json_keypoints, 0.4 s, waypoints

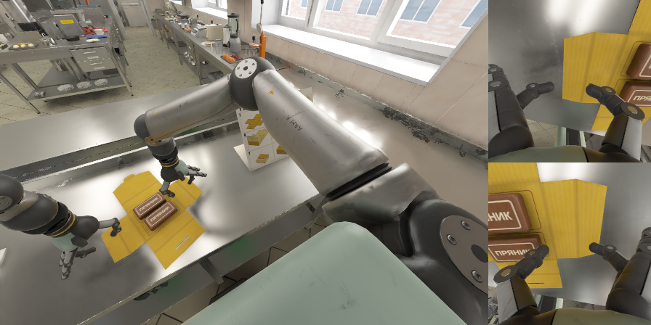R 569 10 48, -2 3 -100, 35 -94 -3, 61, tips 0 -42 140, 23 102 129, 0 37 139, -23 103 129. L 485 283 41, 1 -3 -100, 34 -94 3, 46, tips 0 34 133, 23 -100 132, 0 -30 135, -23 -102 130. Base. Camera 126 -36 604, 59 -32 -74, -48 -88 0
{"right": {"points": [571.2, 6.7, 167.5, 554.8, 47.9, 48.8, 582.9, -28.4, 46.3], "thumb": [0.0, -41.7, 140.1], "index": [23.0, 102.3, 129.3], "middle": [0.0, 37.4, 138.8], "ring": [-23.0, 102.5, 129.1]}, "left": {"points": [483.3, 286.4, 161.3, 495.9, 251.5, 42.5, 473.5, 313.9, 40.3], "thumb": [0.0, 33.7, 132.9], "index": [23.0, -99.8, 131.7], "middle": [0.0, -30.3, 134.9], "ring": [-23.0, -102.0, 129.5]}, "base": [0.0, 0.0, 0.000]}

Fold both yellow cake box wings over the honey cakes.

{"right": {"points": [596.4, -23.1, 155.6, 580.7, 16.1, 37.5, 606.0, -52.3, 33.9], "thumb": [0.0, -36.3, 132.4], "index": [23.0, 102.1, 129.1], "middle": [0.0, 34.4, 133.6], "ring": [-23.0, 101.8, 129.5]}, "left": {"points": [486.0, 279.8, 155.2, 499.6, 241.1, 36.8, 475.3, 308.8, 33.8], "thumb": [0.0, 35.5, 131.8], "index": [23.0, -100.1, 131.5], "middle": [0.0, -34.3, 133.6], "ring": [-23.0, -102.5, 128.9]}, "base": [0.0, -0.1, 0.000]}
